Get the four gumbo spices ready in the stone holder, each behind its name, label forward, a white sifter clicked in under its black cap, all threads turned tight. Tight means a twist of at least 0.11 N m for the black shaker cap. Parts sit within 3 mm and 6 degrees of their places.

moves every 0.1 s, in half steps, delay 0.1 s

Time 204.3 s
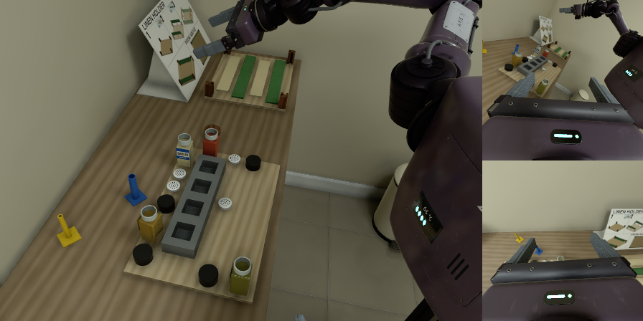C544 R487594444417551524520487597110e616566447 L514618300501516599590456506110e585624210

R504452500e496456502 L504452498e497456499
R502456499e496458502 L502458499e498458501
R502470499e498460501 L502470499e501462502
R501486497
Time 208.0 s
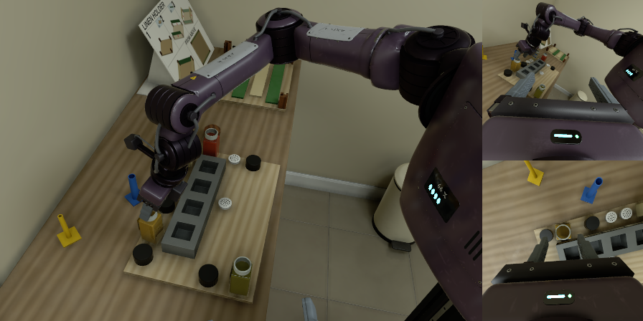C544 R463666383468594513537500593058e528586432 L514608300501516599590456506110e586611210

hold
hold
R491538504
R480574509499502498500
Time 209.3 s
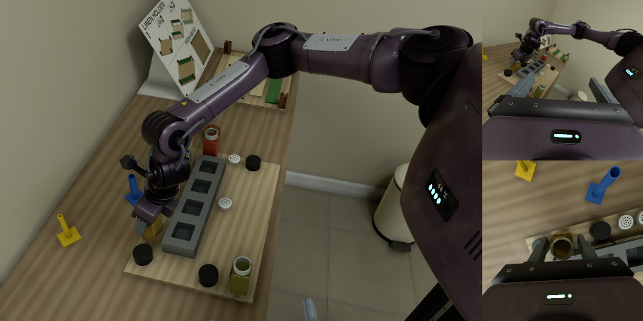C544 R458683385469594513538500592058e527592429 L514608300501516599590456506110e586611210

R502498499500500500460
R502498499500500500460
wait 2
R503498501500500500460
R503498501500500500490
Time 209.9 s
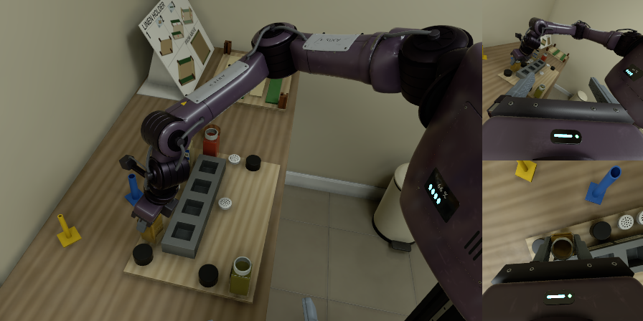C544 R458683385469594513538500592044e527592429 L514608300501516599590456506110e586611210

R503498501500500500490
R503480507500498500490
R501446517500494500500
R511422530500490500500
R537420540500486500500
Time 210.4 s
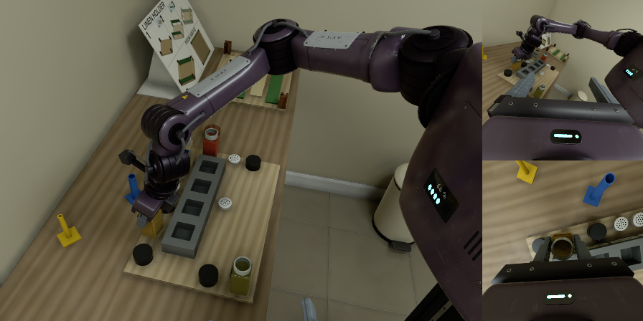C544 R458678387469594512536500593044e528590431 L513608300501516599590456506110e586611210

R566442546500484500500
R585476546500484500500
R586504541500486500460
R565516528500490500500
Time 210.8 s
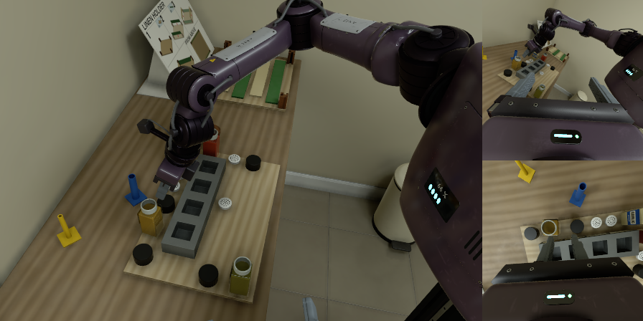C544 R470666396467594509525500597034e541582444 L514608300501516599590456506110e586611210

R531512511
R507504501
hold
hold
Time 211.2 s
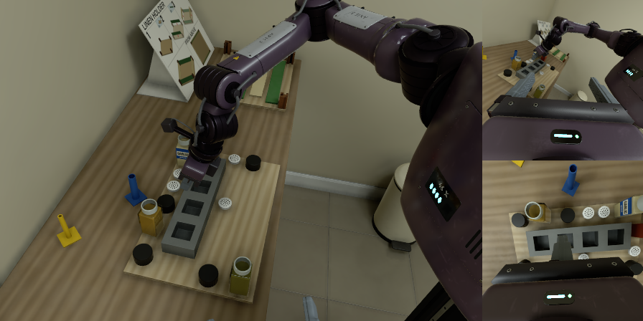C544 R478668400467594507521500598000e548580449 L514608300501516599590456506110e585611210

hold
R485496485500504500540
R462496468500508500540
R447496458500510500540
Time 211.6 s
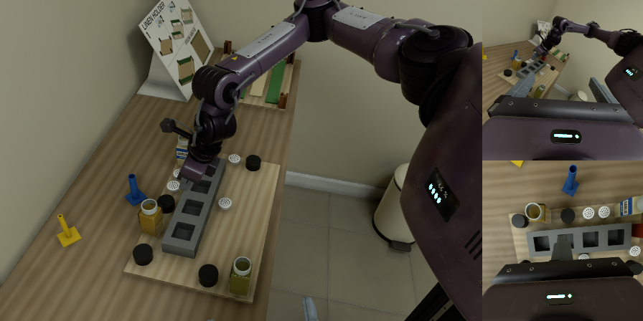C544 R477668399467594507522500598000e547581448 L514608300501516599590456506110e585611210

R444498457500510500540
R451500463501508502540
R465502474501504502529
R481502486
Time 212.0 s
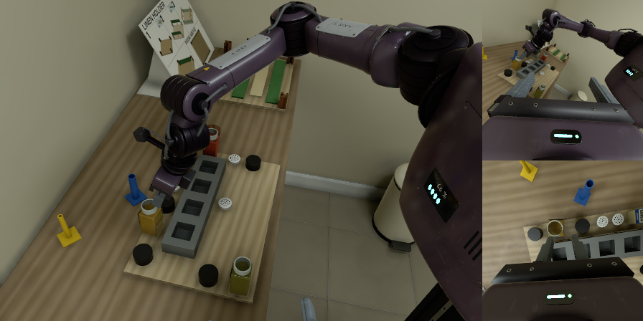C544 R465668390468594510529500596044e535586439 L513608300501516599590456506110e585611210

R496500495
R500500500
hold
R502500499
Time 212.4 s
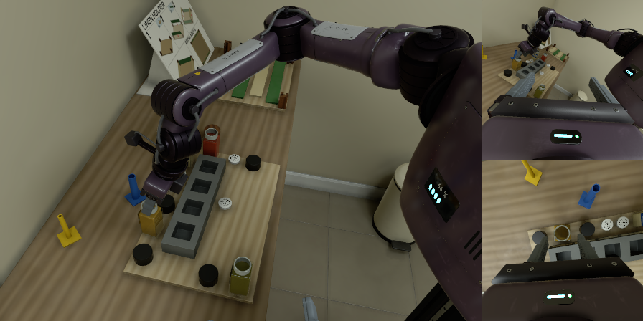C544 R462668388468594510529500596058e532586436 L514608300501516599590456506110e586611210

hold
R502504499
R493530503
R483556505
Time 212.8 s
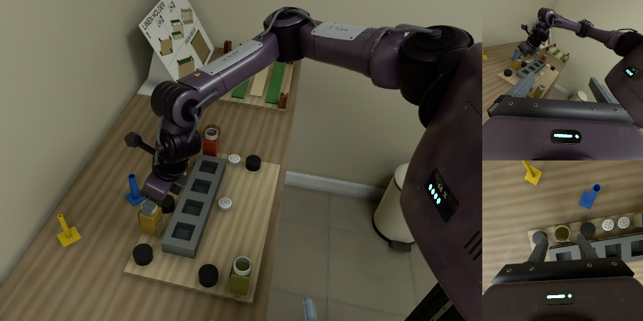C544 R462670388467594510529500596058e532587436 L514608300501516599590456506110e586611210

R481560506
R485548505
R491528504
R499510503
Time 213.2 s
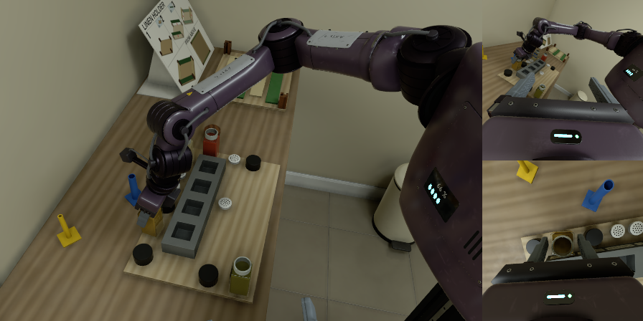C544 R457682390468594510529500596058e530591433 L513608300501516599590456506110e585611210

R502500499
hold
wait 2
R502498499500500500460
R503498501500500500460
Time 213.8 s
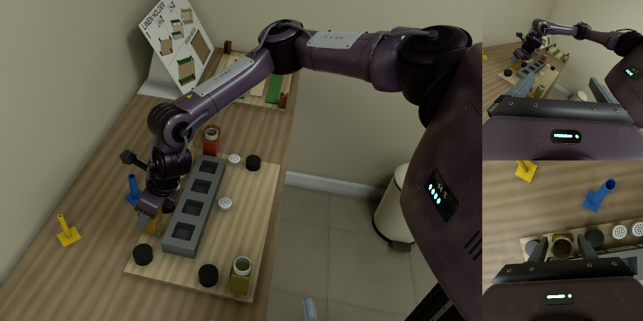C544 R457683390468594510529500596058e530592433 L514608300501516599590456506110e586611210

R503498501500500500460
hold
R502498499500500500460
R502498499500500500490
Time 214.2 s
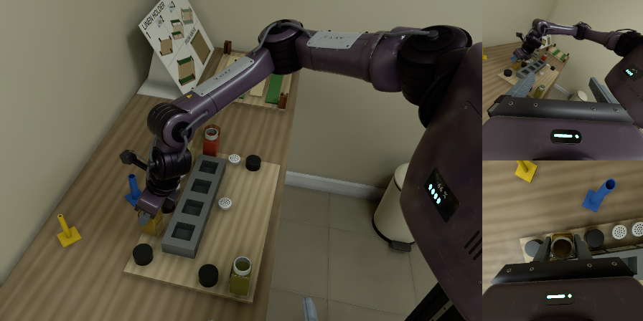C544 R457683390468594510529500596044e530592433 L514608300501516599590456506110e586611210

R501482508498498501490
R502454525498496501490
R517434538500494500500
R540430541500492500500
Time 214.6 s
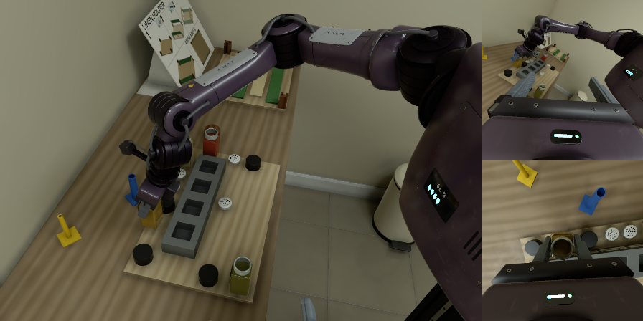C544 R457676393467594509527501596044e532590435 L513608300501516599590456506110e586611210

R564446536500492500500
R583472525500492500500
R587496514500492500500
R574506509
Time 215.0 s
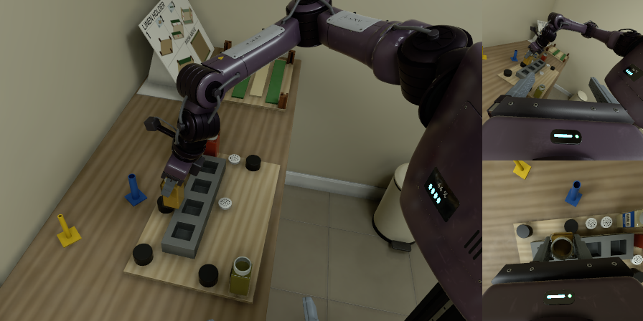C544 R472668400467594507521500598044e544583446 L514608300501516599590456506110e586611210

R550508504
R524506500
hold
hold
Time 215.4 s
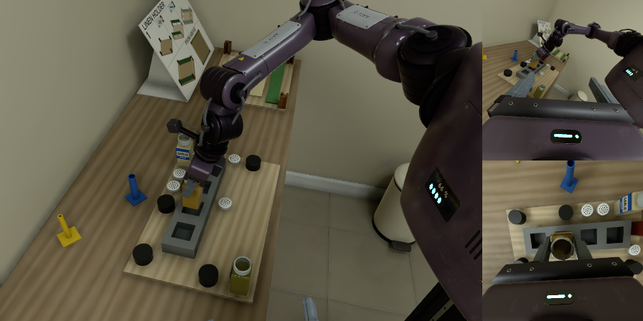C544 R481669401467594506520500598044e551580450 L514608300501516599590456506110e585611210

R502498499
hold
hold
R502510499
R502522499
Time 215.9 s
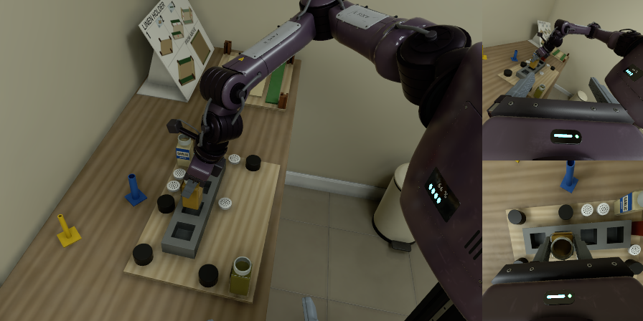C544 R481670401467594506520501598044e551580450 L514608300501516599590456506110e585611210

R504530498502500499500
R504532498
R502532499
R502530499e489506494
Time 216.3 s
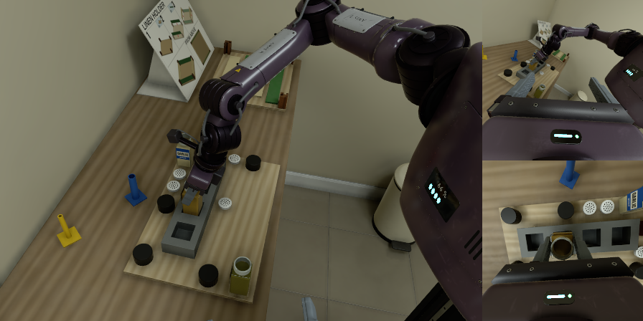C544 R481677401467594507520500598044e550582449 L514608300501516599590456506110e585611210

R503516501
hold
hold
R504500498500500500514
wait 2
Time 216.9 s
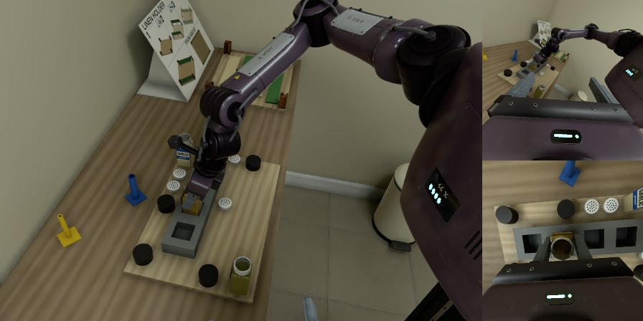C544 R481680401467594507520500598044e549583449 L514608300501516599590456506110e585611210

hold
hold
hold
R496480502
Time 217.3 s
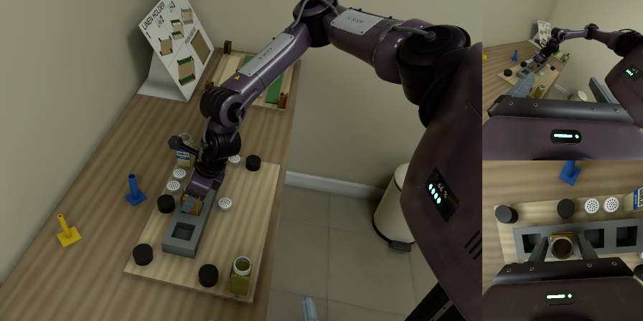C544 R481681401467594507520500598058e549583449 L514608300501516599590456506110e585611210

R487448506
R473428518
R458432538
R461448561
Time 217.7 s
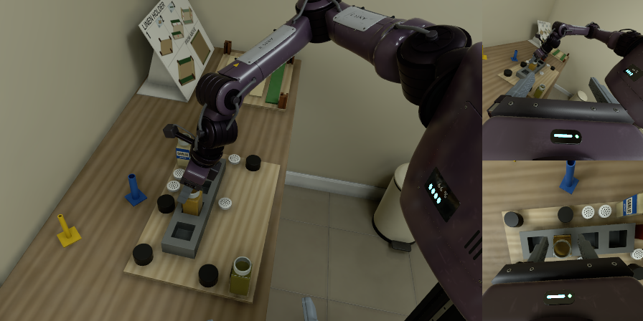C544 R478671403467594507520500598058e550581449 L514608300501516599590456506110e585611210

R480468585
R500486600
R513500604
R516506602499500503500
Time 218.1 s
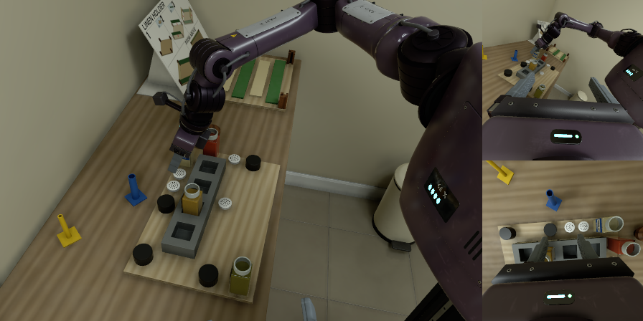C544 R472664420467594507520500598058e556576453 L513608300501516599590456506110e585611210

R515512600
R513516590
R510516572
R506512548
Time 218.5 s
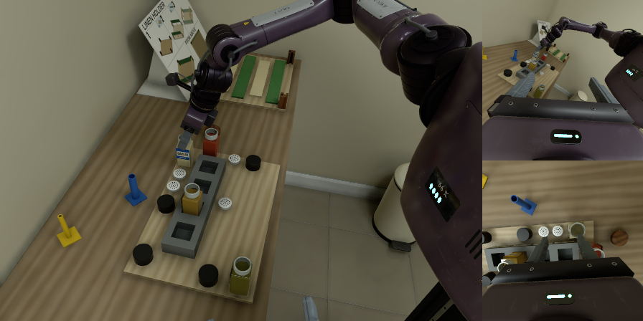C544 R475667442467594506520501598058e565572456 L514608300501516599590456506110e585611210

R505506522
R504500505
R502498499
hold
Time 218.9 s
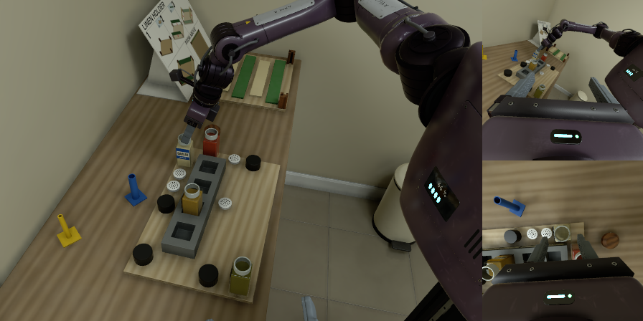C544 R476669449466594506520501598058e566571456 L514608300501516599590456506110e585611210

hold
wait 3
R503496497
hold
hold
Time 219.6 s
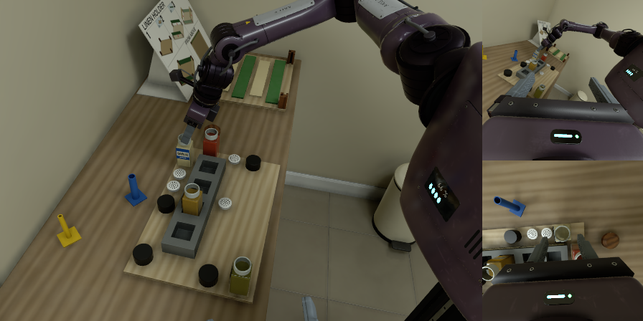C544 R475669449466594506520501598058e566572456 L514608300501516599590456506110e585611210

hold
R491530500
R481560502
R479562503
R484546503
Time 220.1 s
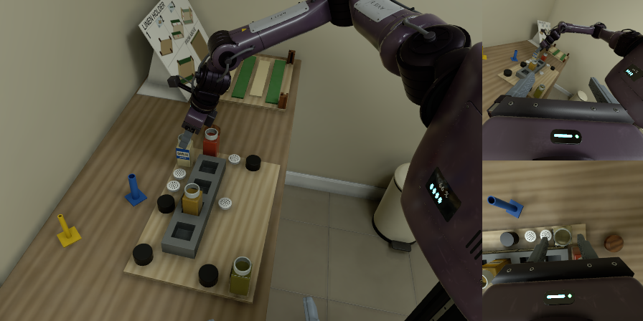C544 R473675449467594506520501598058e562575455 L514608300501516599590456506110e585611210

R494526501
R499508498
R502500499
hold
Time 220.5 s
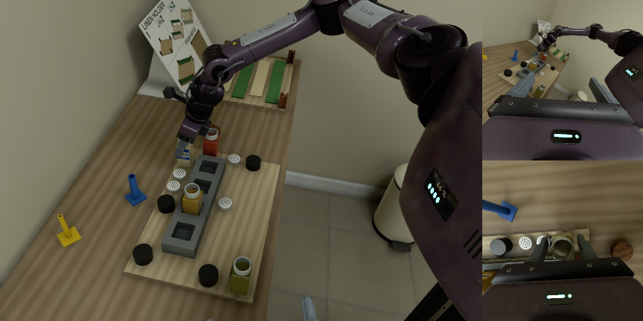C544 R470682450466594506520501598058e558578453 L514608300501516599590456506110e585611210

hold
hold
R504498498500500500460
R504498498501500502460
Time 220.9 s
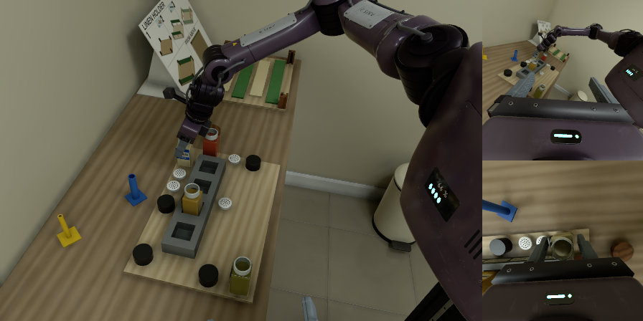C544 R470683450466594506520500598058e558578453 L514608300501516599590456506110e585611210

R504498498501500502460
hold
hold
R502496499502500499460
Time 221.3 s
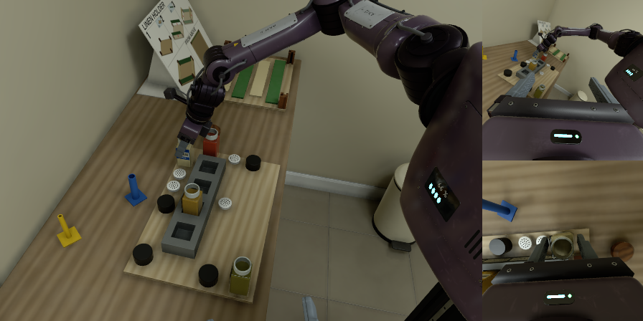C544 R471683450466594507520500598051e558578453 L514608300501516599590456506110e585611210

R502496499500500500490
R501498497500500500490
R503478497500500500490
R502444490
